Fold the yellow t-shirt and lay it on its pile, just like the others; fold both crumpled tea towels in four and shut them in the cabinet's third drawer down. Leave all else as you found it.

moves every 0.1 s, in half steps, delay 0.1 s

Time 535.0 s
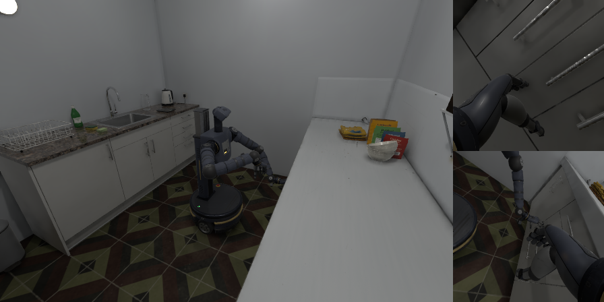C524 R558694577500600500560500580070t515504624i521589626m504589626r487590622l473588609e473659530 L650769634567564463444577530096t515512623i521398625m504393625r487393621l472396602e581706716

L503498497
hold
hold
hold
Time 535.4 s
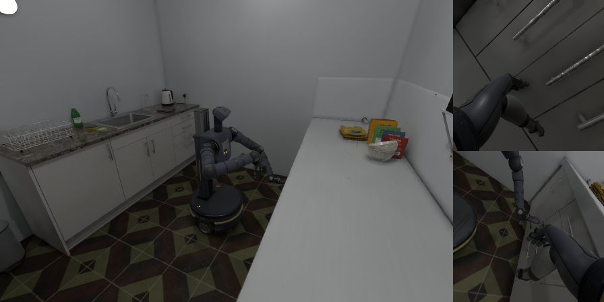C524 R558694577500600500560500580070t515504624i521589626m504589626r487590622l473588609e473659530 L651769634568564463444577530096t515512623i521398625m504395625r487393621l472396602e581706716

L465492519503506503500e509482539
L429482540506510507500e510468579
L417472553507512510500e507460595
L419462549505512509500e503458591
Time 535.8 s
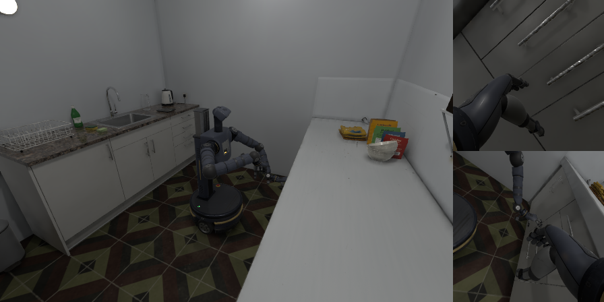C524 R558694577500600500560500580070t515504624i521589626m504589626r487590622l473588609e473659530 L639765641563568461443574536096t515512623i521398625m504394625r487393621l472396602e582700729

L424452547506512507500e498452587
L429442545507512508500
L436434544507512510500
L440428541507514510500
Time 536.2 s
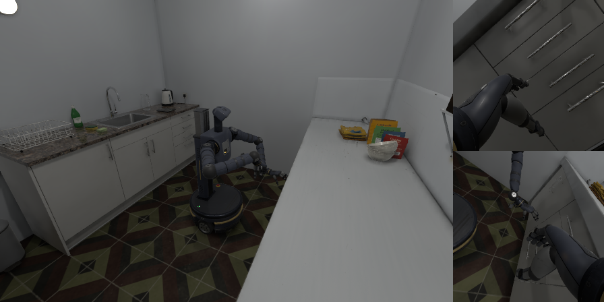C524 R558694577500600500560500580070t515504624i521589626m504589626r488590622l473588609e473659530 L624754650555573460442568544096t515512623i521398625m504394625r487393621l472396602e581690747

L447420540506514507500
L452416538506512507500
L458414536505512509500
L463410534507514510500
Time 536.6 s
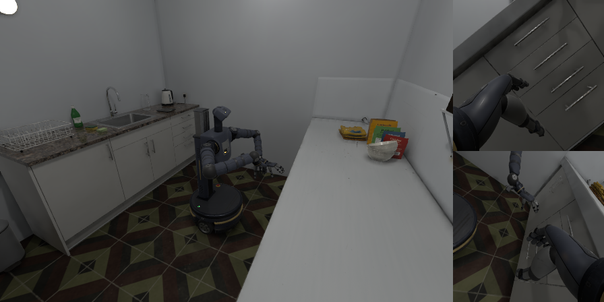C524 R558694577500600500560500580070t515504624i521589626m504589626r487590622l473588609e473659530 L613736658547578458442563552096t515512623i521398625m504394625r487393621l472396602e576677763

L468408532507512510500
L472414527506512507500
L484446515503508503500
L496480505
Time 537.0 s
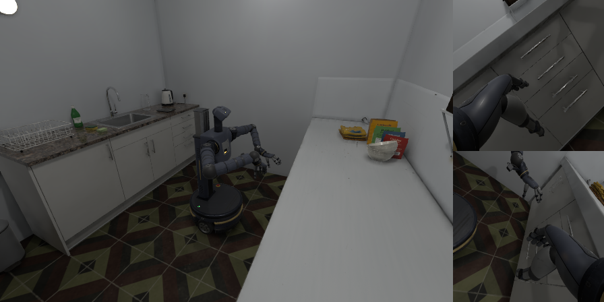C524 R558694577500600500560500580070t515504624i521589626m504589626r488590622l473588609e473659530 L607719664540582458444558559096t515512623i521398625m504394625r487393621l472396602e567667774

hold
hold
hold
hold
